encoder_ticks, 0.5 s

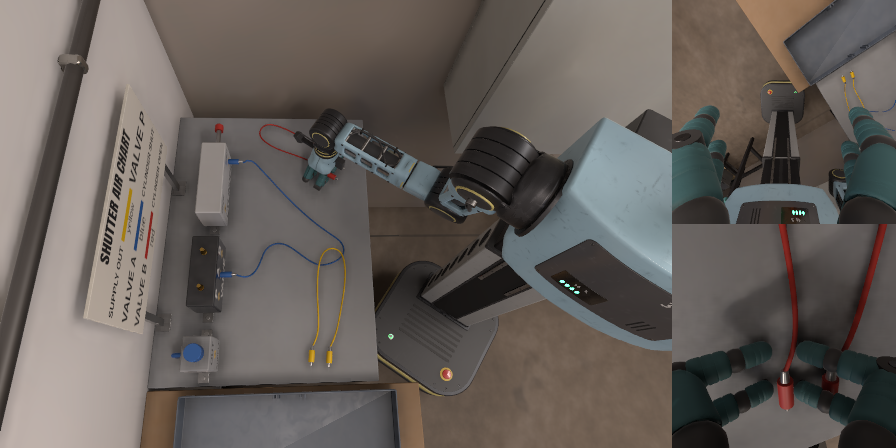R joints -19 -3 88 96 18 -90 92, -8 -560 852, 0 -3 -100, -100 -2 0, 17, tips 19 -16 109, 19 17 109, -19 16 107, -19 -17 108. L joints 131 10 -98 79 -51 98 -21, 412 -11 1365, 0 0 -100, 0 -100 0, 112, tips 19 66 131, 19 -66 131, -19 -66 131, -19 66 131. Torso joints 862. Base. Camera 444 -291 1847, -33 -15 -93, -56 83 6
1835,2011,3044,3141,2257,1021,3094,17,19,-16,109,19,17,109,-19,16,107,-19,-17,108,3537,2167,935,2947,1473,3162,1804,112,19,66,131,19,-66,131,-19,-66,131,-19,66,131,862,0,0,2048

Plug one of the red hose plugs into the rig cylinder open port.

1836,2011,3046,3133,2260,1030,3090,0,19,-7,109,19,8,109,-19,15,109,-19,-16,109,3538,2164,935,2944,1474,3164,1804,112,19,66,131,19,-66,131,-19,-66,131,-19,66,131,862,0,0,2048
